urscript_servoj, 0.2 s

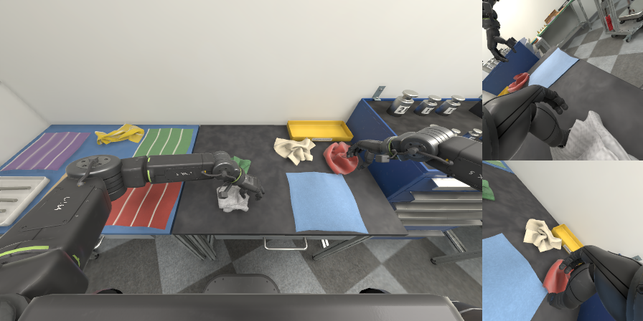R joints 104 85 -116 106 -102 42 -164, 496 -409 952, 0 0 -100, 98 18 0, 44, tips 13 11 104, 18 67 105, 3 68 105, -11 68 102, -23 70 92. L joints 69 28 -96 100 -99 43 158, 417 -38 836, 0 0 -100, 2 100 0, 36, tips 13 -15 104, 20 -63 105, 6 -64 105, -8 -33 56, -18 -33 50. Torso joints 730. Base. Head 0 50. Camera 130 -2 1396, 64 0 -77, 0 -100 0
servoj([1.8159, 1.4849, -2.0219, 1.8558, -1.7816, 0.7335, -2.8599]) # right
rq_move(115) # right
set_thumb([0.013, 0.011, 0.104]) # right
set_index([0.018, 0.067, 0.105]) # right
set_middle([0.003, 0.068, 0.105]) # right
set_ring([-0.011, 0.068, 0.102]) # right
set_little([-0.023, 0.070, 0.092]) # right
servoj([1.1973, 0.4831, -1.6755, 1.7539, -1.7286, 0.7518, 2.7605]) # left
rq_move(142) # left
set_thumb([0.013, -0.015, 0.104]) # left
set_index([0.020, -0.063, 0.105]) # left
set_middle([0.006, -0.064, 0.105]) # left
set_ring([-0.008, -0.033, 0.056]) # left
set_little([-0.018, -0.033, 0.050]) # left
set_torso([0.730])
set_base([0.000, 0.000, 0.0000])
set_head([-0.0013, 0.8739])

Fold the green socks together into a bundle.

rq_move(114) # right
set_index([0.018, 0.068, 0.105]) # right
set_ring([-0.011, 0.069, 0.102]) # right
set_little([-0.023, 0.071, 0.092]) # right
servoj([1.1967, 0.4839, -1.6756, 1.7544, -1.7294, 0.7508, 2.7613]) # left
rq_move(141) # left
set_index([0.020, -0.064, 0.105]) # left
set_little([-0.018, -0.033, 0.049]) # left
set_head([0.0008, 0.8739])
